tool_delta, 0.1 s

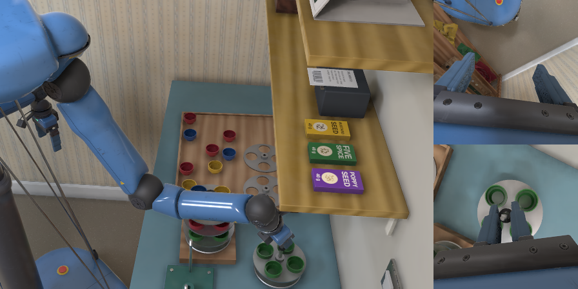R 240 1106 879, 41 87 28, 57 0 -82, 20. L -551 1179 1357, 1 100 0, -70 0 72, 94. Base. Camera 2085, 3 65 76, 100 -5 0

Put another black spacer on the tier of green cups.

R486500525500500500494 L500500500
